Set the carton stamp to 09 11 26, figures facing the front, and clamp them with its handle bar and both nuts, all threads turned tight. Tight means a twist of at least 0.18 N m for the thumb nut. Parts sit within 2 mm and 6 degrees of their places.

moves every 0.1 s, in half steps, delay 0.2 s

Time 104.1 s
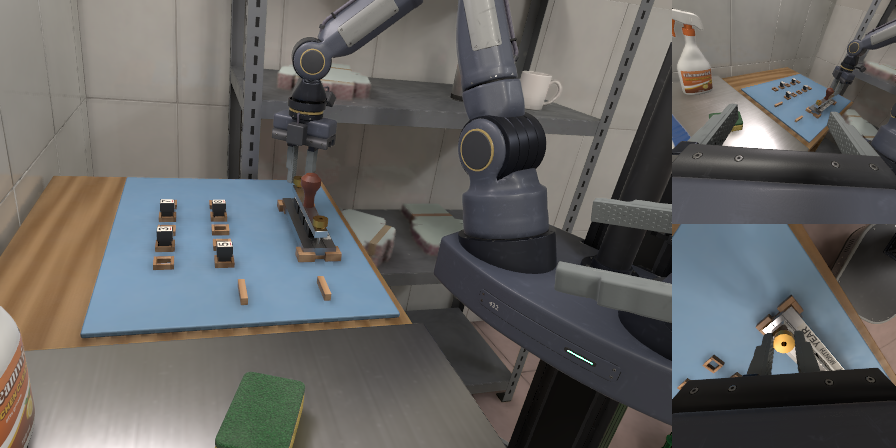C525 R494588477500600500590500456024e553478484 L555541338421518559557485581110e649477336

R501502502500608500500e498502501
R500502500500610500500
R500502500500610500500
R500502500500608500500
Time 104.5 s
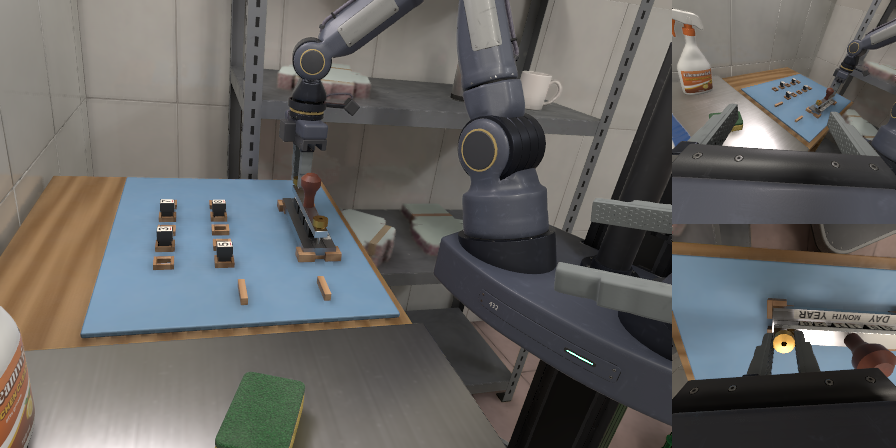C525 R494588477500600500530500405024e552478482 L555541338421518559557485581110e649477336

R501502502500608500500
R501502502500606500500
R501502502500606500500
R501500502500610500500
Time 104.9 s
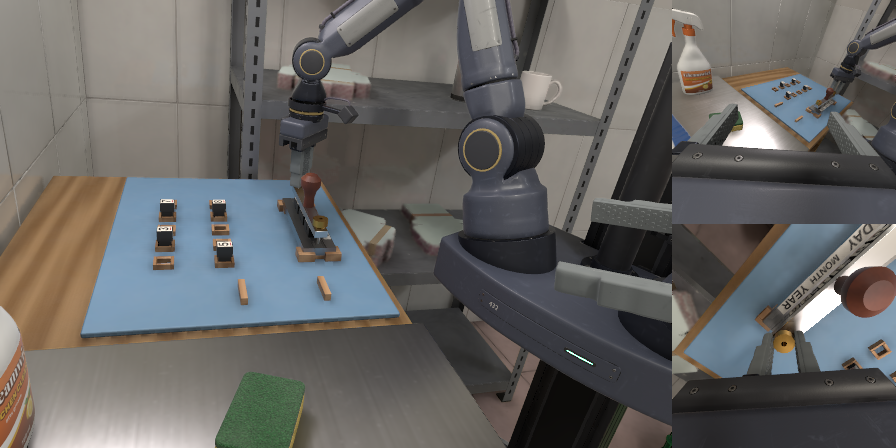C525 R494588477500600500452500412024e552477481 L555541338421518559557485581110e649477336

R501500502500608500500
R501500502500610500500
R501500502500608500500
R501500502498606501500e498502504
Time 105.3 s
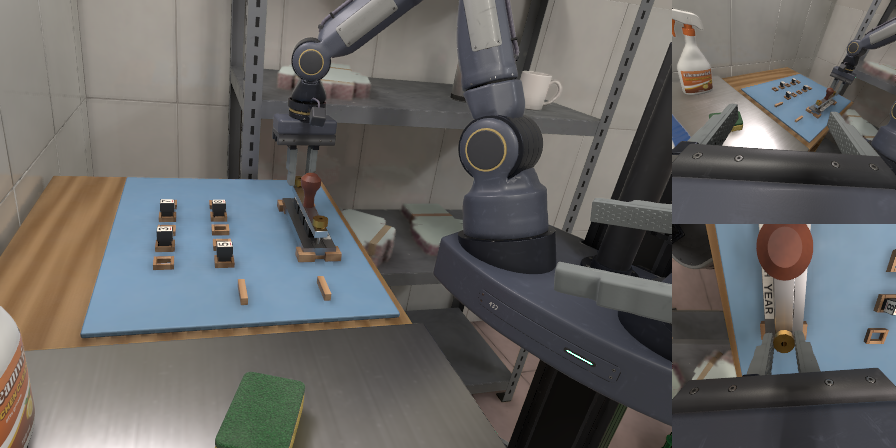C525 R494589477500600500403500475024e552477479 L555541338421518559557485581110e649477336

R501500502498610501500
R501500502500608500500
R501500502500600500510
R501500502500560500500
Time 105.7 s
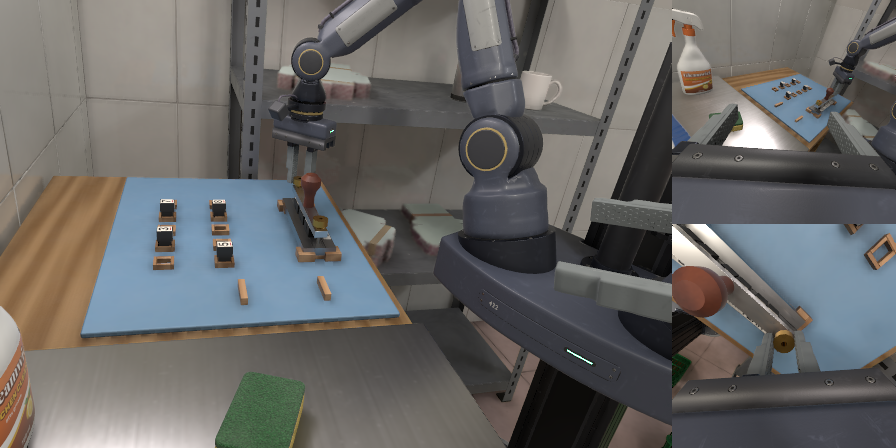C525 R494589477500600500415500553024e552477479 L555541338421518559557485581110e649477336

R503500500500522500500
hold
hold
hold
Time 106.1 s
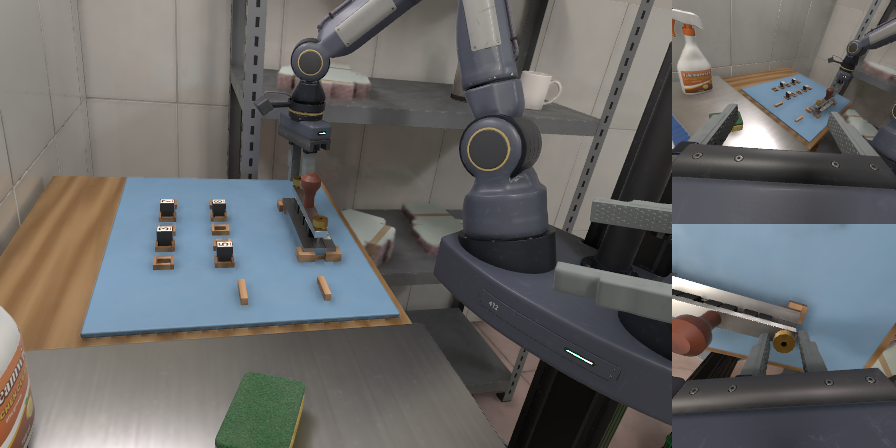C525 R494589477500600500441500581034e551477479 L555541338421518559557485581110e649477336

R501500502500454500500
R501500502500410500500
R501498502500392500500
R503498500498392501500
R503498500498392501500
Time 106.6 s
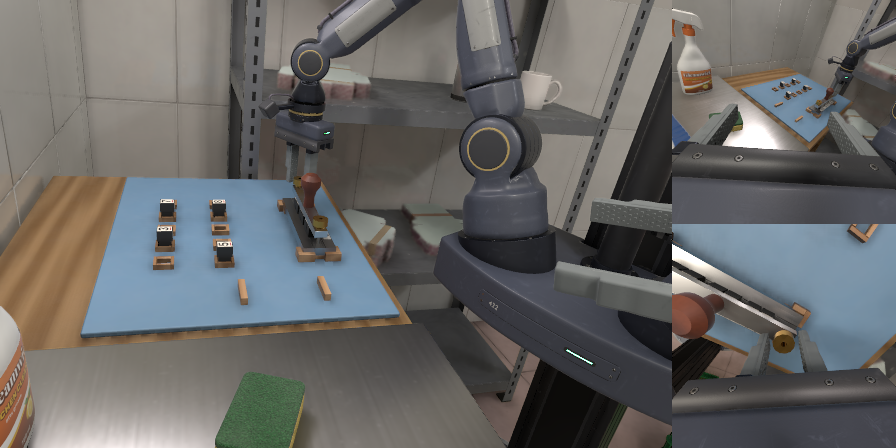C525 R494589477500600500418500558034e551477479 L555541338421518559557485581110e649477336

R503498500500394500500e502504509
R503498500500392500500
R501498502500396500500
R500498500500394500500
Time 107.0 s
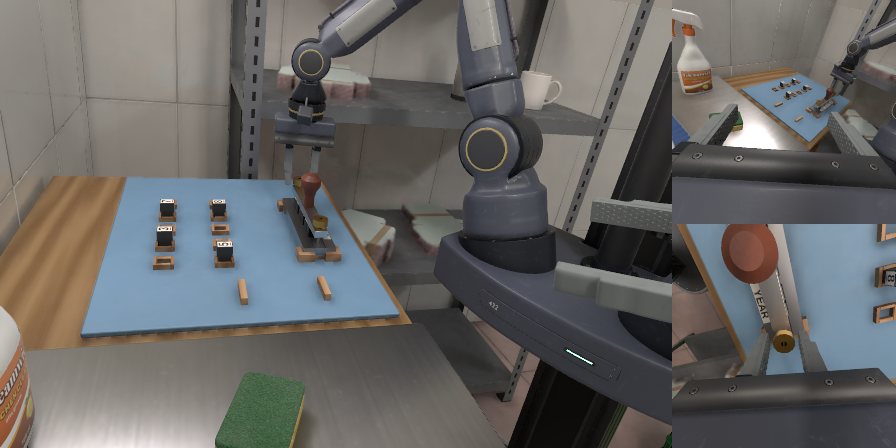C525 R494589477500600500402500479034e552477480 L555541338421518559557485581110e649477336

R501498502500392500500
R503498500500394500500
R502498499500394500500
R503500500500392500500e503502510
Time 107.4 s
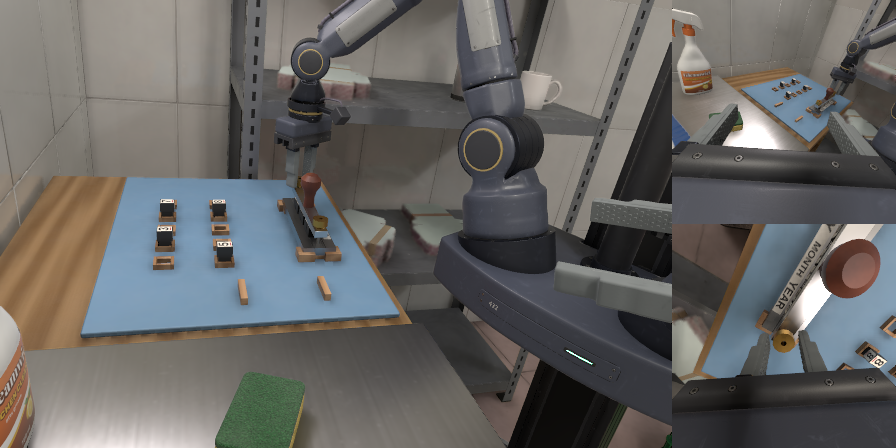C525 R494589477500600500447500415034e552477480 L555541338421518559557485581110e649477336

R501500502498394501500
R503498500500394500500
R503498500501394502500
R503498500500394500500
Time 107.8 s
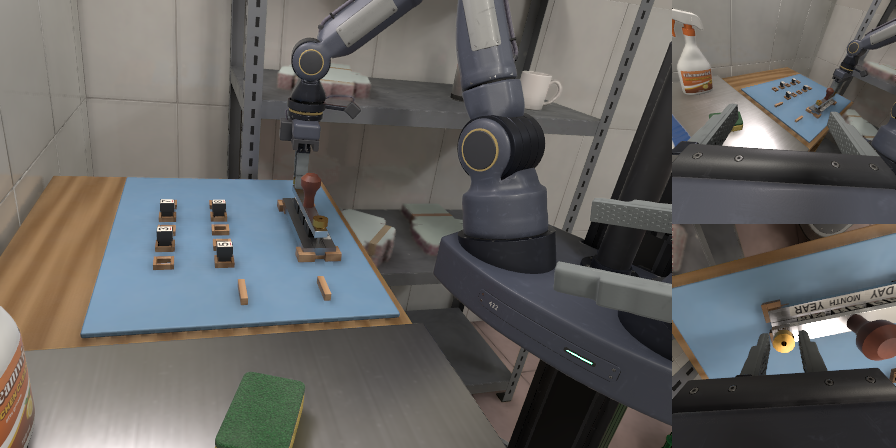C525 R494589477500600500524500403034e552478482 L555541338421518559557485581110e649477336

R501498502500392500500e502504513
R501500502500392500500
R503500500500394500500
R502498499498394501500
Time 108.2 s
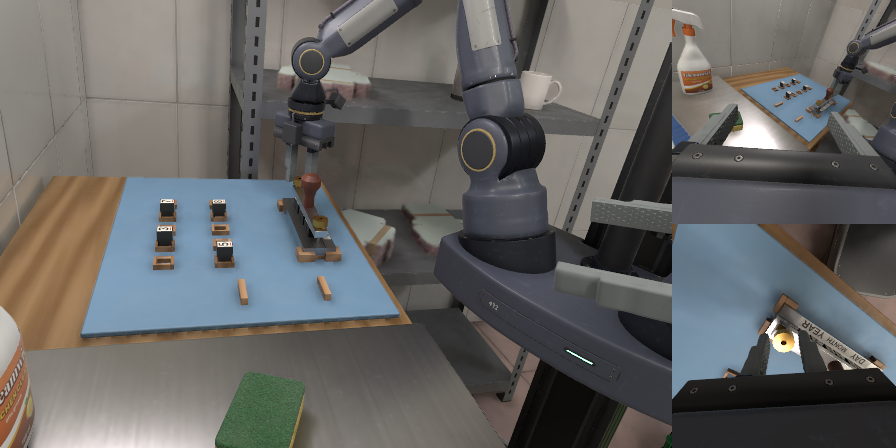C525 R494588477500600500587500450034e552478483 L555541338421518559557485581110e649477336

R501498502498394501500
R501498502501394502500e505508516
R503498500501392502500
R503500500500394500500
